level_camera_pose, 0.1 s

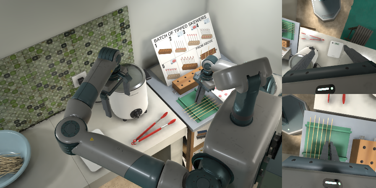R 208 1494 1297, -22 96 -14, -54 0 84, 7. L -182 1107 971, 0 100 0, -53 0 -85, 128. Base. Camera 1518, -6 74 68, 100 8 0
R552874574478596486446500584007 L455777493500600500447500415128 B500500500

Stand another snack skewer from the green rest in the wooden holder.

R552874574478597486446500584008
